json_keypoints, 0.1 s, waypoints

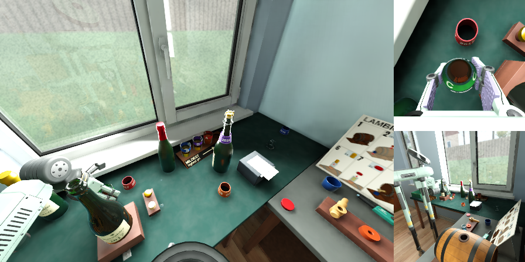R 552 318 49, 24 -14 -96, -52 -85 0, 52. Base. Head -6 38. Camera 242 -9 579, 78 -8 -61, -11 -99 0
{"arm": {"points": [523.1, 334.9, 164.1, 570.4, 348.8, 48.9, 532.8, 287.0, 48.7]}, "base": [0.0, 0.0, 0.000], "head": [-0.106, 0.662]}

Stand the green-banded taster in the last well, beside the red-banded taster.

{"arm": {"points": [524.3, 332.1, 203.1, 570.4, 343.8, 88.0, 536.0, 286.7, 87.7]}, "base": [-0.2, 0.2, 0.001], "head": [-0.118, 0.645]}
